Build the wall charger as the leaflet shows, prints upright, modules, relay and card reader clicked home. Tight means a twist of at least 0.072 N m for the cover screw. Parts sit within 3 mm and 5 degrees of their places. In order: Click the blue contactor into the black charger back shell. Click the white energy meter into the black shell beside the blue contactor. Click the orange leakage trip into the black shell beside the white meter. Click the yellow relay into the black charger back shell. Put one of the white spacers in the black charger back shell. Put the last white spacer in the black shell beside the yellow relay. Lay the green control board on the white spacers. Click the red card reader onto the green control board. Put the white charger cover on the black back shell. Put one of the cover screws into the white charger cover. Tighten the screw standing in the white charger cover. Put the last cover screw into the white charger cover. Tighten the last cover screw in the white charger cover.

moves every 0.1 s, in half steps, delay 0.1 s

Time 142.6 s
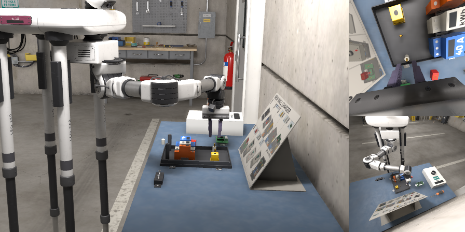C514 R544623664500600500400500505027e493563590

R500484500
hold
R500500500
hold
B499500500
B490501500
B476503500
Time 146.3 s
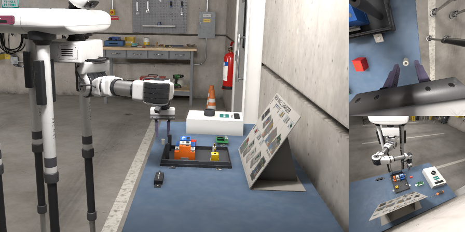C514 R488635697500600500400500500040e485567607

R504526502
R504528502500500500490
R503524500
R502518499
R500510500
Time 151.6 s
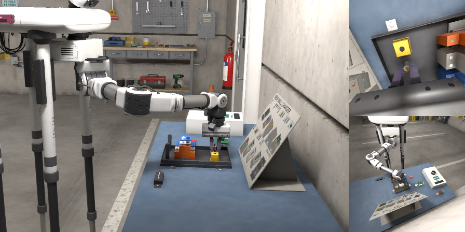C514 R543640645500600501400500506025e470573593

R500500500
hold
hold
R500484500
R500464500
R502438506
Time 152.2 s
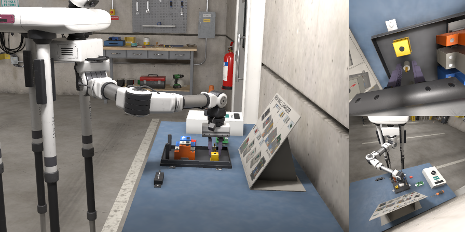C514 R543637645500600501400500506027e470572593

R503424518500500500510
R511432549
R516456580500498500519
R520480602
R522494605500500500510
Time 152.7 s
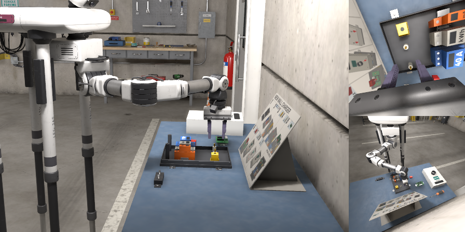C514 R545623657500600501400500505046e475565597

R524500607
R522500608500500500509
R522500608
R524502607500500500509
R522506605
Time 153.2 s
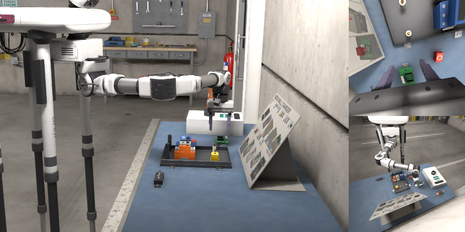C514 R551623685500600500400500505072e491564615

R521512599500500500506
R517530584
R516546565
R510550537e514534532
R503542515
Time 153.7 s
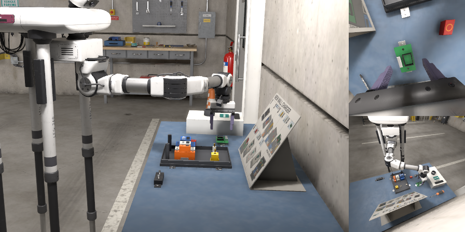C514 R556630706499600500400499505080e501566634

R500524503
hold
hold
hold
R502510496
R504520495500498500494
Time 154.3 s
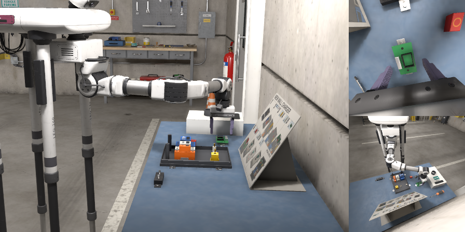C514 R556634707500600500400500505080e502571636

R504532495
R505536496500500500489
R503532498
R502524499
R500512500
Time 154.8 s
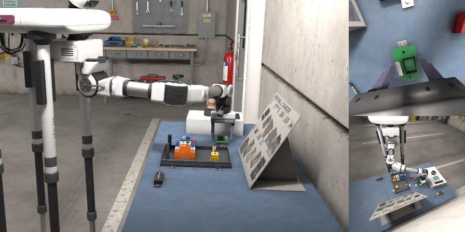C514 R557641706500600500400500505069e502574636

hold
hold
R500500500500500500482
hold
hold
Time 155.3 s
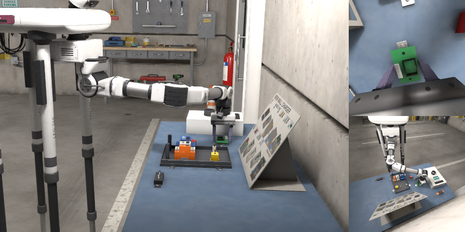C514 R557643706500600500400500505055e502575636

hold
R500500500500500500495
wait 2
R500484500
R499466496
R493452473
R485452446
R480462418
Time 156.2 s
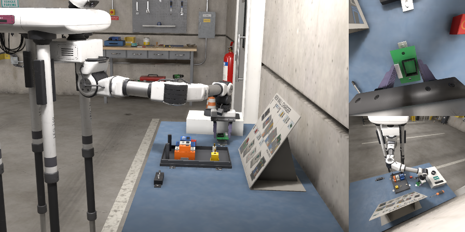C514 R556637704500600500400500505055e501572634

R473478403
R472486394
R472486394
R472486394501500502500
R472488394
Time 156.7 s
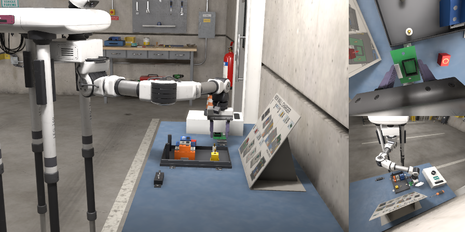C514 R549630677500600500400500505055e487567609

R474492400
R477498411e447506447
R483508436
R490518460
R495514484
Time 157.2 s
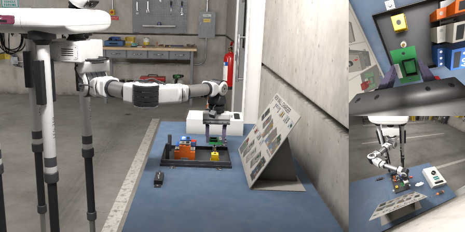C514 R544630656499600501400499505055e476568598

hold
R500500500500502500500
hold
hold
R502508499
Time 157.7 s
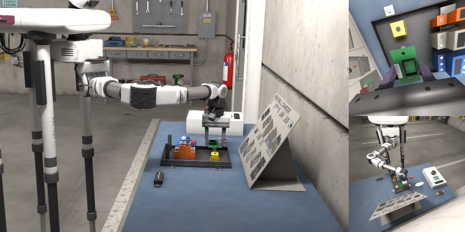C514 R543632654499600501400499505055e474569597

R502516499
R502520499
R501518502
R500520500
R498520501
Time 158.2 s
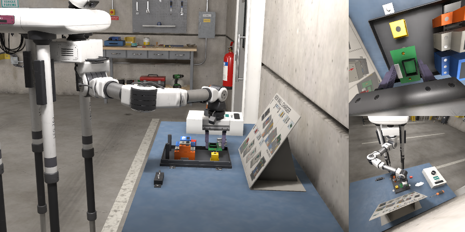C514 R543635654499600501400499505055e475570597

R500514500
hold
hold
R500504500500500500512
hold
hold
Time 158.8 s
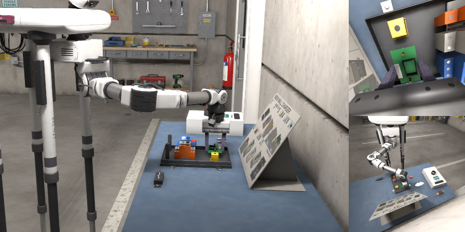C514 R543637654500600501400499506055e475571597

hold
R500504500
hold
hold
hold
R500484500
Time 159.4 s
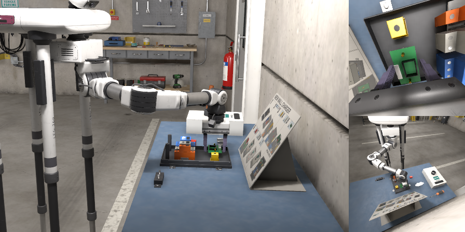C514 R543638654499600501400499505067e474572597

R500464500
R498438504500496500500
R494424512498488501500
R482434530498466501500
R469460550500446500497
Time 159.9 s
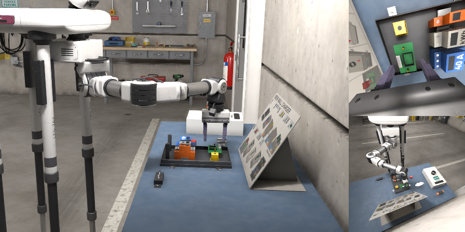C514 R542624657499600500400499495067e475564597

R463486562500434500500
R465496563500432500500
R465500563500432500500
R463500562500434500500
R462500563500434500500
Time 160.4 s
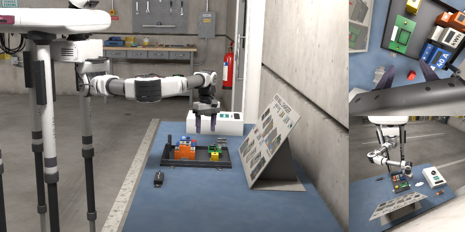C514 R532622673499600500421499439064e479563601

R463502562500432500497
R465506563500432500500
R465514560502436499500
R469536552502446499500e522528523
R474556539500458500500
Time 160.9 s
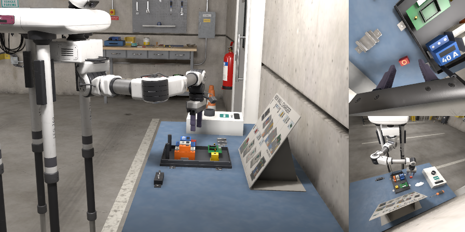C514 R523625688500600500466500406061e485566607

R487558522500476500500
R496544508
R500524500
hold
hold
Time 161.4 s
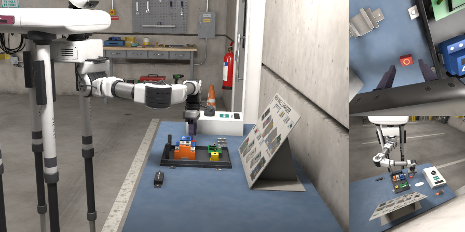C514 R522634691500600500477500403061e487571609

hold
R502508499500498500497
R504518499500498500492
R504528499
R502530499500500500488
R502526499
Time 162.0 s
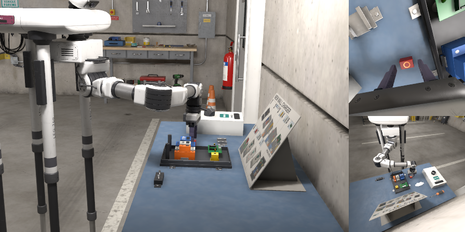C514 R522639691500600500477500403050e487572609

R500518500
R500510500
hold
R500500500
R500500500500500500475
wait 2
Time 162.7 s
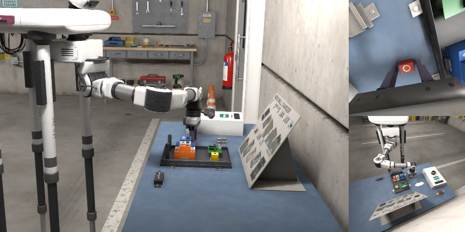C514 R522642691500600500477500403049e487574609

hold
hold
hold
hold
hold
R500484500
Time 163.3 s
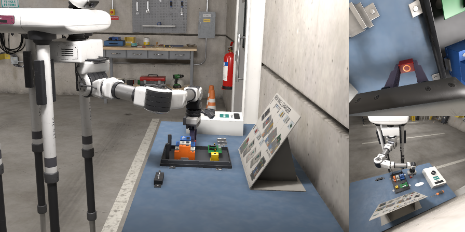C514 R522642691500600500477500403035e487574609

R502466496
R512450479500496500500
R524446455501494502500
R537454428500490503500
R547468411498488501500
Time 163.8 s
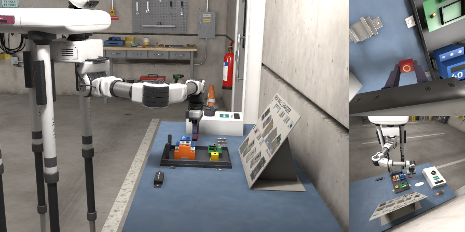C514 R527631683499600500481500402035e483568605

R550474406500488500500e465496466
R550476406500488500500e468498469
R545482410498488501500
R541488418497488500500
R531502440
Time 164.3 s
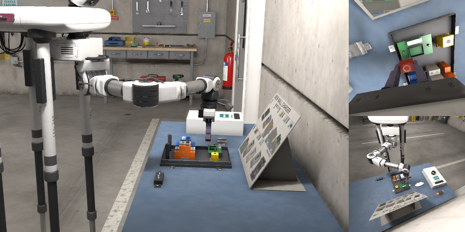C514 R538626661498600500491500400035e476567598

R518510464500496500500
R507512485
hold
hold
hold
R501510502
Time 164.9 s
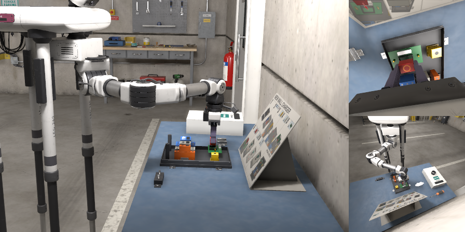C514 R541627654498600500494500400035e474567596

R501520502
R500528500
R500528500
R500528500
R500524500
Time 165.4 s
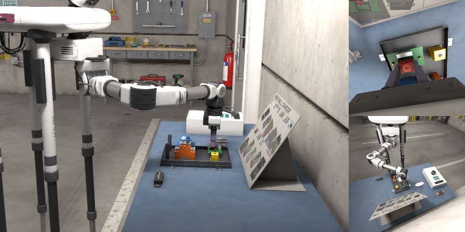C514 R541632655498600500494500400035e474570596

R500524500
hold
hold
R500530500
R500536500
R500538500
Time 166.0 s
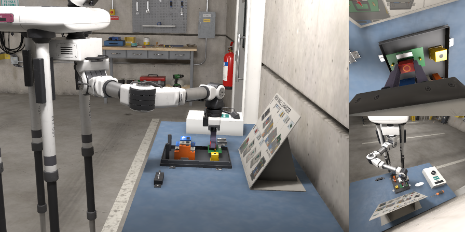C514 R541632655499600500494500400035e474570596

R500534500
R500514500
R500494500
R500488500
hold
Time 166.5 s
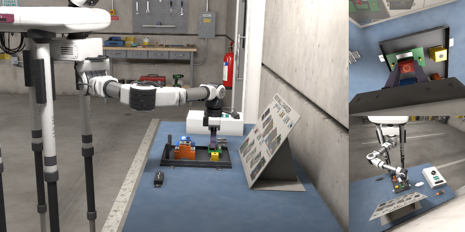C514 R541632655499600500494500400035e474570596

hold
hold
R500508500
R498514501
hold
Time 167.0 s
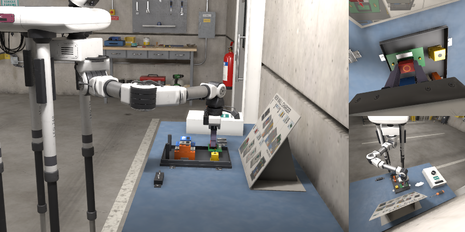C514 R541632655498600500494500400035e474569596

R500504500
hold
hold
R500504500498500501510
hold
hold
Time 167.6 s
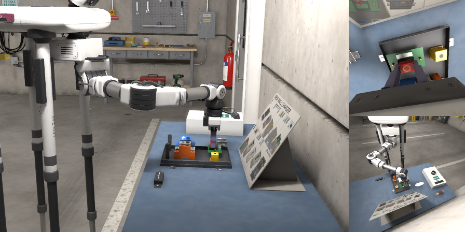C514 R541632655499600500494500400036e474569596

hold
hold
hold
R500482500
R500462500
R501434504
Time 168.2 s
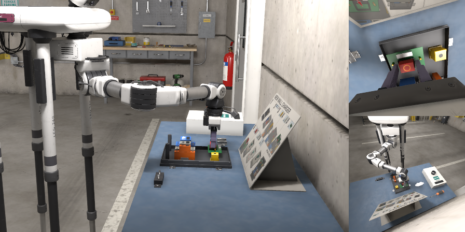C514 R541629655498600499494499400045e474568597

R501418514500506500504
R500420544500518500500
R501438576500532500508
R502462600500542500500
R503478609500546500503
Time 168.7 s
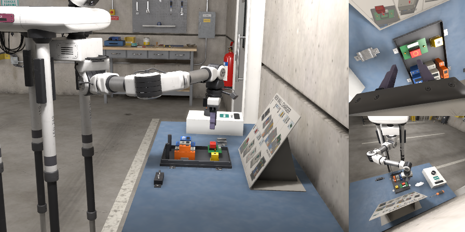C514 R542612668499600499474499403053e481558604

R503486612501548502500
R503488612502548499504
R503488612502548499500e549496571
R503486612502548499504
R503486612500548500500
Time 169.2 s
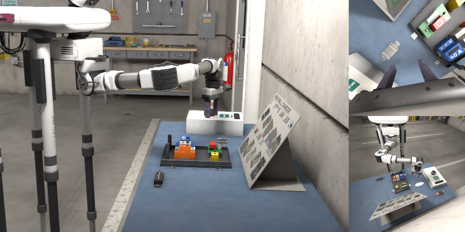C514 R542609697499600500436499423064e495555622

R503486612500548500504
R503486612500548500500
R504488611502548499503
R504486611502548499500
R503486612500548500504
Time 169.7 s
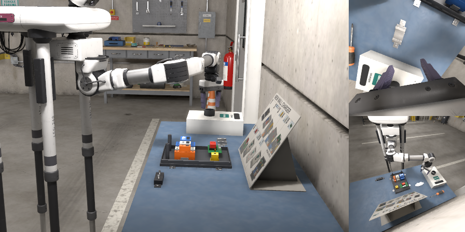C514 R543606723499600500412499453071e502552641

R503486612499548498500
R502488610499548498503
R502494608502546499500
R503504602502544499500
R504530584502536499500
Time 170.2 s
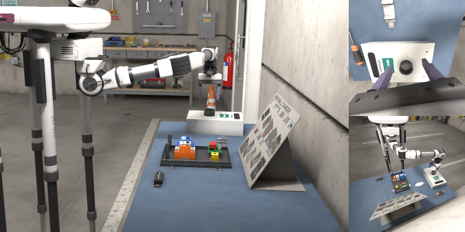C514 R544603754499600500400499497078e505550674

R502550563499526498500
R502556533499514498500
R499546513502506499503
R502526499
hold
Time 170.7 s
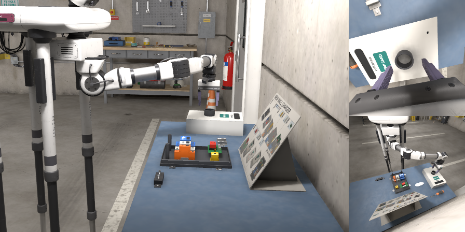C514 R545614763500600500401500510078e505555683

hold
hold
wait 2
R504512499
R510524497498500501494
R509538496
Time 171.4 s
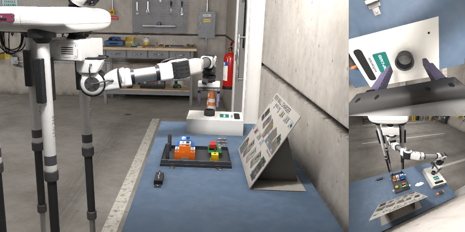C514 R545616763500600500400500510081e505557682

R505542496500502500488
R502538499
R502528499
hold
hold
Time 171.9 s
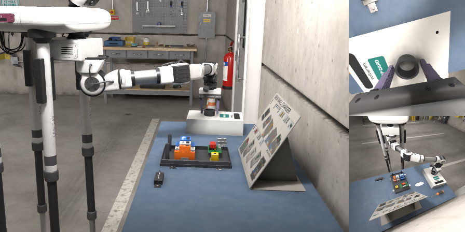C514 R546625762500600500401500511069e506561682

hold
R500500500500500500475
hold
hold
hold
hold
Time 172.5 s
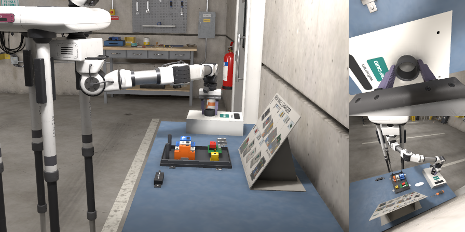C514 R546625762500600500401500511056e506561682

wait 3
R498484501
R499464498
R498434487
R492416469
R484428437
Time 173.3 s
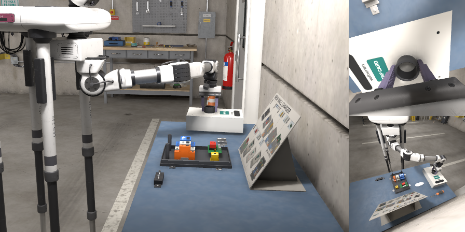C514 R546616760500600500401500511056e505555679

R478454409500498500500
R474474393
R471478390500498500500
R470480388
R471478390
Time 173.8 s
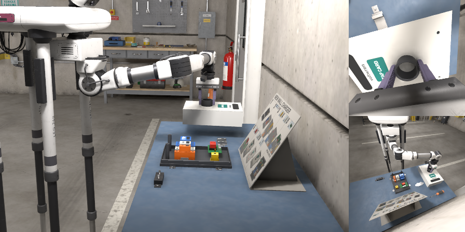C514 R540606737500600500400500509056e504549651

R471478390498498501500
R471478390
R471480390500498500500
R471478390
R471478390
